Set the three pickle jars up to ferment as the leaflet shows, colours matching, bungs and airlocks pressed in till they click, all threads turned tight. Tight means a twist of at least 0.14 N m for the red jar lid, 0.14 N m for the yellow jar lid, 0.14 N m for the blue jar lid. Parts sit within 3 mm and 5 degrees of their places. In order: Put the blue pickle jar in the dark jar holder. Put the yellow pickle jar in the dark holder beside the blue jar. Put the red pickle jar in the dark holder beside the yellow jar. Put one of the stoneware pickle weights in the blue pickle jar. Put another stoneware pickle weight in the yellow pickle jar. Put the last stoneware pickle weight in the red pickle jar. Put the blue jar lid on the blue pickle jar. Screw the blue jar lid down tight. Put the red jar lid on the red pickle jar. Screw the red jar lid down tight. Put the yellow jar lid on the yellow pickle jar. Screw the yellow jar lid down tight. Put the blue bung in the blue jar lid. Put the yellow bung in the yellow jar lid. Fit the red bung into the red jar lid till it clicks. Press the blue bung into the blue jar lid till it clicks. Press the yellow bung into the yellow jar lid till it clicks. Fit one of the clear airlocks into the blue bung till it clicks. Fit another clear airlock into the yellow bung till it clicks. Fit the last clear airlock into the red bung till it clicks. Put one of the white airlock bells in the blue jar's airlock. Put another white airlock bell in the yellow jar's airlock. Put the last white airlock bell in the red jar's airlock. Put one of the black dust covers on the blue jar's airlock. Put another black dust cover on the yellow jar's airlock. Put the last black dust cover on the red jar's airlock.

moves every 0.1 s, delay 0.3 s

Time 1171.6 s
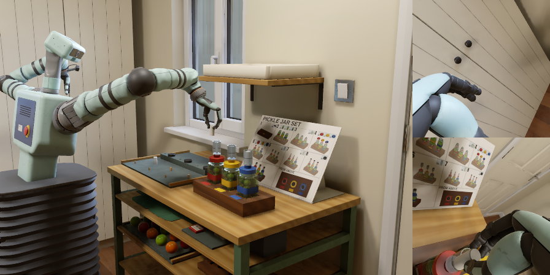C511 R505564639499600501590501456012t512527604i520552605m505551605e445520585 L317545792501600500526499403081t513510603i518411604m503410605e255532759

R518511471499503499500
R510514483
R503514493500501499500t501506498i500497499
R500508497
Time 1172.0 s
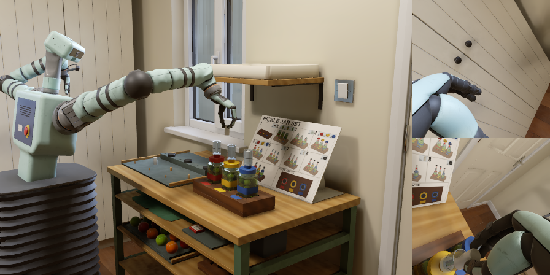C511 R517562620499600500583501444012t512527604i520552605m505551605e443522581 L317545792501600500526499403081t513510603i518411604m503410605e255532759

R499501499
hold
hold
hold
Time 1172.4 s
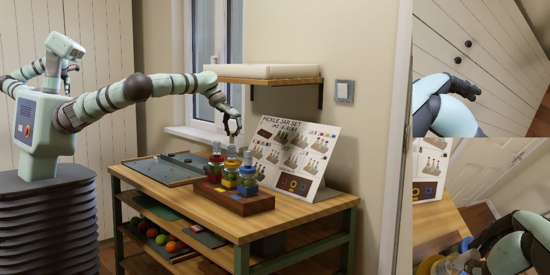C511 R520568615500600500582500443012t513527604i520552605m505551605e443524580 L317545792500600500526499403081t513510603i518411604m503410605e255532759

hold
hold
R498498500
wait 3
R499499500498500498500
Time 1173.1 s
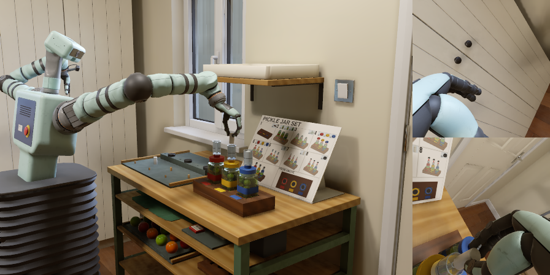C511 R520568616500600500582500443012t513527604i520552605m505551605e443524580 L317545792500600500526499403081t513510603i518411604m503410605e255532759

R498500501497500496500
R498502501e500498501
R499504499e500498501
R499504499e501500501
R499504499e501500501
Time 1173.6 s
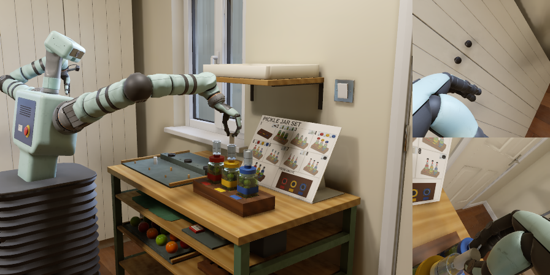C511 R520568616503600498582496443012t513527604i520552605m505551605e443524580 L317545792500600500526499403081t513510603i518411604m503410605e255532759

R499504500
R499503500
R499501499
hold
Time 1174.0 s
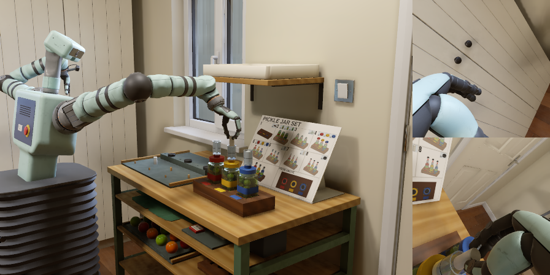C511 R520570616504600497582496443012t513527604i520552605m505551605e443523580 L317545792500600500526499403081t513510603i518411604m503410605e255532759

hold
R498501500
R499503500
R499505499
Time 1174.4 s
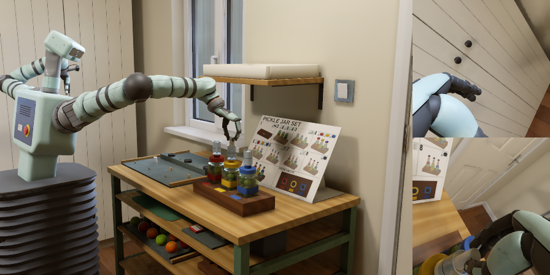C511 R520572616504600497582496443012t513527604i520552605m505551605e443524580 L317545792500600500526499403081t513510603i518411604m503410605e255532759

R499505499
R499504499
R499502500t501504499i499498499
R499500500t500501500i500499500m500499500
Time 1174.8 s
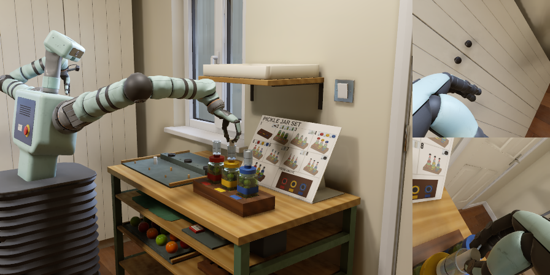C511 R520573616504600497582496443012t513527604i520552605m505551605e443524580 L317545792500600500526499403081t513510603i518411604m503410605e255532759

Rt500499500i500501500m500501500
Rt500499500i500501500m500502500
Rt500498500i500502500m500502500
Rt500498500i500503500m500503500
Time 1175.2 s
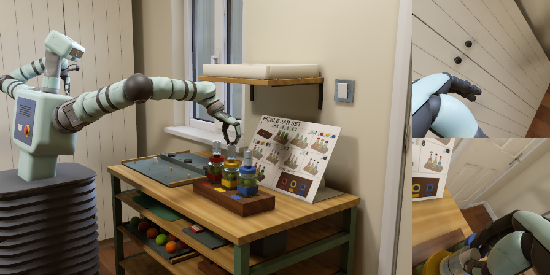C511 R520575616504600498582496443012t513527604i520552605m505551605e444524580 L317545792500600500526499403081t513510603i518411604m503410605e255532759

Rt500498500
Rm500503500
Rt500499500i500501500
Rt500499500
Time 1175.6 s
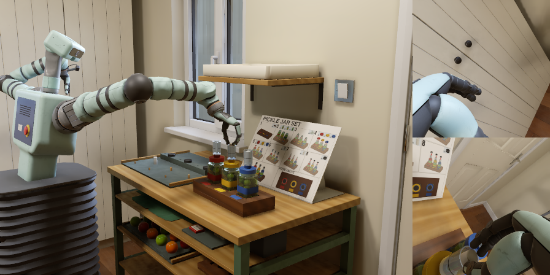C511 R520575616504600498582496443017t513524604i520554605m505553605e444524580 L317545792500600500526499403081t513510603i518411604m503410605e255532759

Rm500501500
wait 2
R499490500501500502500t500494500i500505500m500505500
R498481501503500504500
R493475508502499503500
R487473517500498501500
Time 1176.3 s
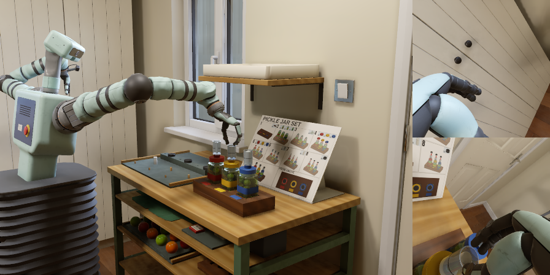C511 R520575616504600498582496443021t513523604i520556605m506557605e444524580 L317545792500600500526499403081t513510603i518411604m503410605e255532759

R479482530500496500500
R471494541500493500500
R467505547500490500500
R466513550500488500500
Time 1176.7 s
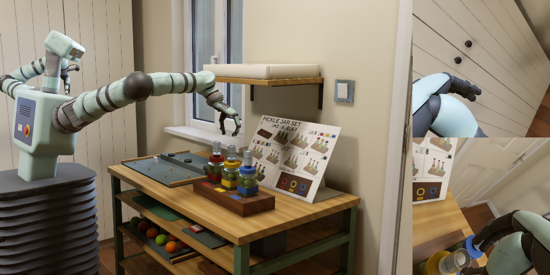C511 R517566620500600500583500444031t512517604i520561605m506561605e443522581 L317545791500600500526500403081t513510603i518411604m503410605e255532759

R465518551500486501500e508495518
R464520550501483501500e508494520
R464520550501481501500
R465520550501480501500
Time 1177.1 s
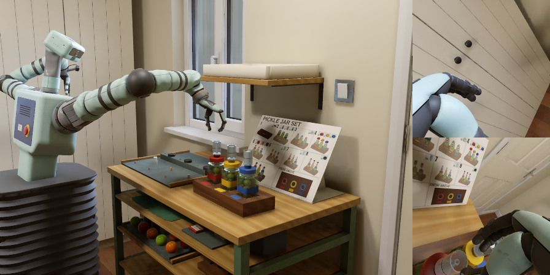C511 R504568640501600499590499457032t512517604i520561605m506561605e445520585 L317545792500600500526499403081t513510603i518411604m503410605e255532759

R465521550501479501500
R465521551501479501500
R465521551501478501500
R464521550501478500500
